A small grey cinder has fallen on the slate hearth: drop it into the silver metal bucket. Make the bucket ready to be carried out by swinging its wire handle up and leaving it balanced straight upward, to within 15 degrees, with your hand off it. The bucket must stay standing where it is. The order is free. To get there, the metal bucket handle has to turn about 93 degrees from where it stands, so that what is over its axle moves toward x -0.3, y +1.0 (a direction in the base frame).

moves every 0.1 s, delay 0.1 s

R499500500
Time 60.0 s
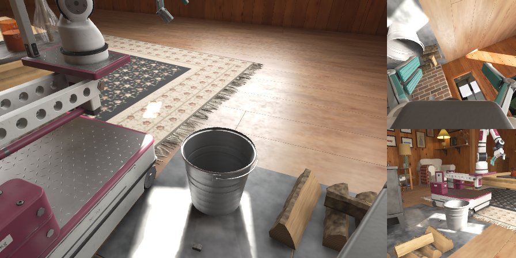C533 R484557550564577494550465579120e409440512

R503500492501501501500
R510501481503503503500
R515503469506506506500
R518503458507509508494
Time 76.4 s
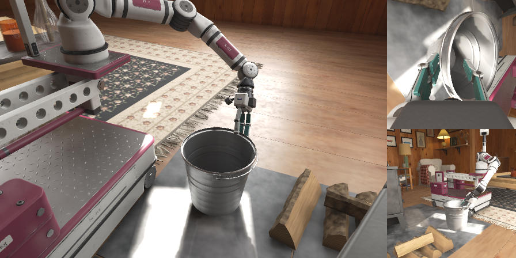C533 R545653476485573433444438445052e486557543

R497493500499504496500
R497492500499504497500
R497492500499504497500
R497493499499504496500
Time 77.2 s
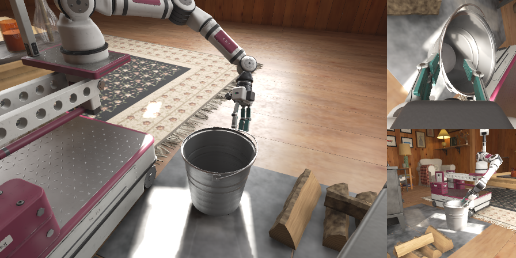C533 R543647476485573434430444455052e484552548

R494493500499505496500
R494493500499505495500
R493494500499505495500
R493494500499506494500
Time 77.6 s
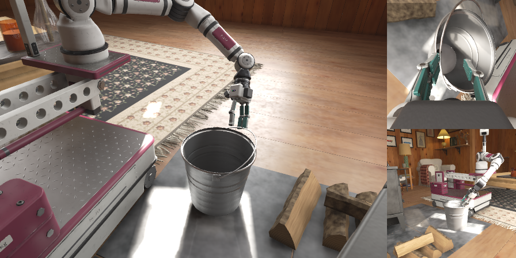C533 R540644477485573434423449461052e483549551

R492494499499506493496
R491495499499506492500
R490496499499507491491
R491497500499507491500
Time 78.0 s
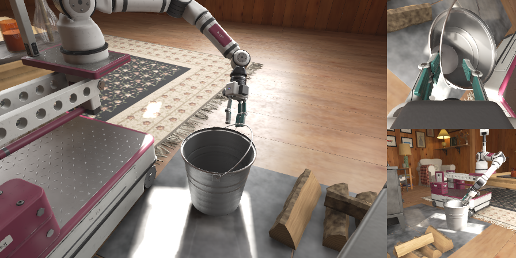C533 R537641477488574434414459469040e480546555

R492497501499507490490
R493496502500507490500
R493496503500507491489
R493496503500507490500
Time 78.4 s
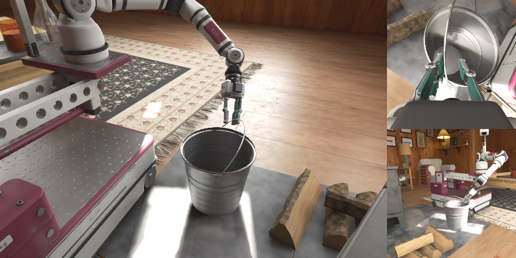C533 R534640477492575434406472479020e478544560

R493496503500507490493
R493495504500507491500
R491495504500508491500
R490496503500508491500e492503510
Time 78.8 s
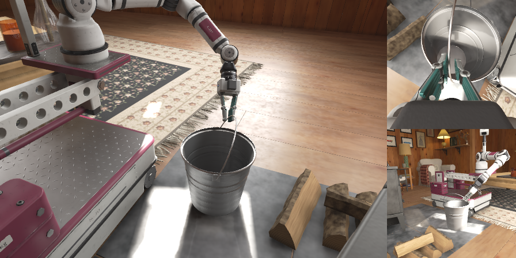C533 R531638479496576435401487490013e474541565

R488497502500508491500e493503510
R488498502500508491500e493500508
R489498502500508492500e495499507
R491499501500506495500e498500504
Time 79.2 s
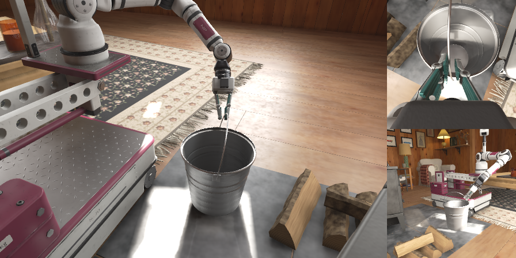C533 R526636480499576435400500502013e470541569

R494500501500504497500e499503501
R497500501e500503500
Re502501498
hold
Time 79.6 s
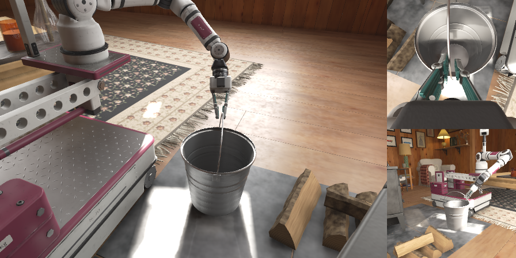C533 R525636480499576435400503505013e469541570

hold
R499500500500500500532
hold
R500500500
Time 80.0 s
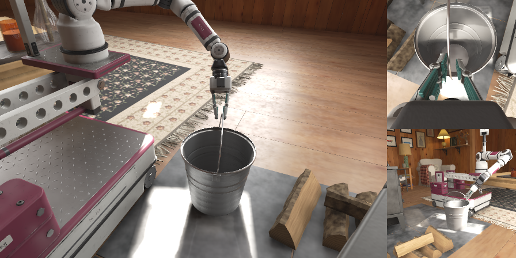C533 R524636480499576435400503505040e469541570

hold
R499498502500500500540
R499491507500500500540
R500483514500500500540
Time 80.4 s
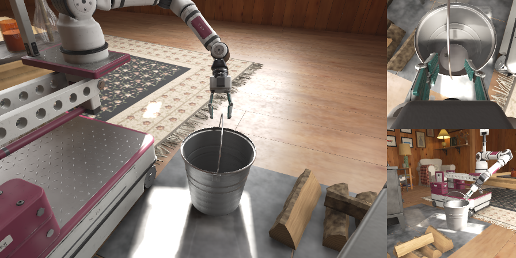C533 R525635482499576435400503505080e469540571

R500476520500500500540
R500472524
R499472524
R499475521
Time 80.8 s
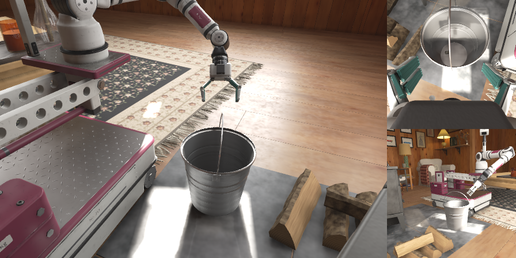C533 R525623491499576435400503505120e462533577

R500481516
R500487511
R499494505
hold
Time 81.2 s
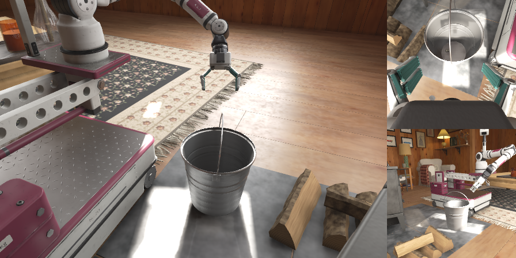C533 R525617496499576435400503505120e459529579

hold
hold
hold
hold
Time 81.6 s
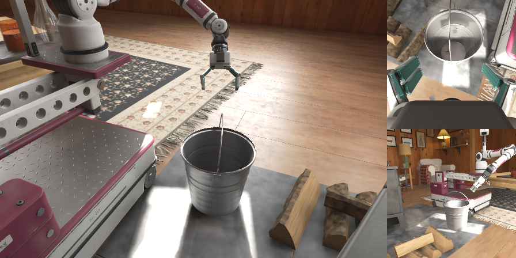C533 R525617496499576435400503505120e459529579

hold
hold
hold
hold
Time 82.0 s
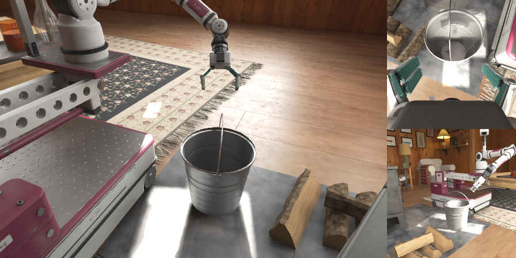C533 R525617496499576435400503505120e459529579

done
